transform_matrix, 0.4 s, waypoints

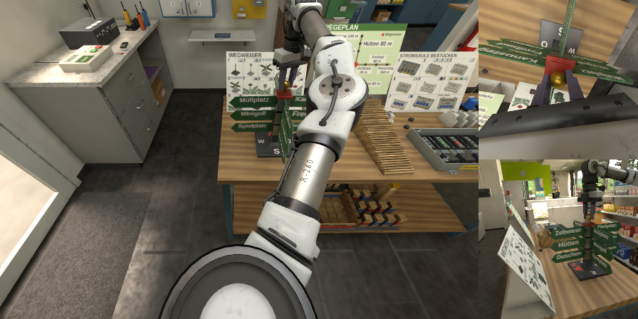R 892 -181 1118, 1 0 -100, -43 90 0, 29. Base. Camera 247 -1 1463, 65 -1 -76, -2 -100 0
matrix: -0.904 -0.428 0.006 0.892 -0.428 0.904 -0.001 -0.181 -0.005 -0.003 -1.000 1.118; gripper: 0.029
base: 0.000 0.000 0.000

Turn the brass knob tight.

matrix: -0.904 -0.428 0.005 0.893 -0.428 0.904 -0.010 -0.181 -0.001 -0.011 -1.000 1.118; gripper: 0.044
